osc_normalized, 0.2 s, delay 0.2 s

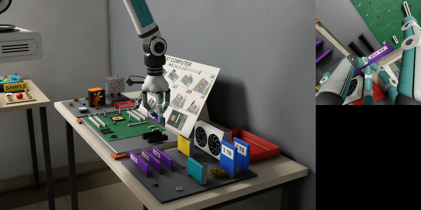R 575 -105 117, 2 -1 -100, 99 -16 2, 3, tips 0 -9 145, 99 -32 140, 6 8 146, -6 8 146, -99 -32 140. Base. Camera -219 -1173 555, 58 76 -29, 80 -60 0

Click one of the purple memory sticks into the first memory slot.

[0.111, 0.320, 0.061, 0.000, 0.000, 0.000, 0.58, 0.000, 0.000, 0.000, -0.013, 0.004, 0.008, 0.000, 0.000, 0.000, 0.000, 0.000, 0.000, 0.013, 0.004, 0.008, 0.000, 0.000, 0.000]
